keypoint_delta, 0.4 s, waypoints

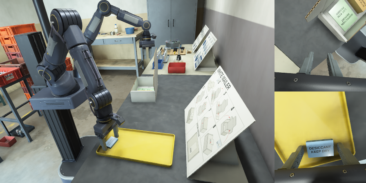R -170 524 549, 1 100 0, -48 0 -87, 78. L 48 339 1220, -2 98 -18, -87 -11 -49, 31. Base. Camera 541, -4 46 89, 100 9 0

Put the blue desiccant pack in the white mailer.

R500501500487500475514499524 L500500500 B500500500
